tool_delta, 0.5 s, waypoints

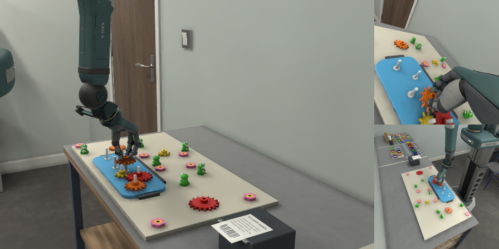R -187 425 1174, -2 100 2, 69 0 72, 12, tips 15 31 124, 24 59 125, 6 59 125. Base. Camera 503, 0 27 96, 100 0 0

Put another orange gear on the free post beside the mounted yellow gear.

R498501525500508512488t501510497i499495499m500495498
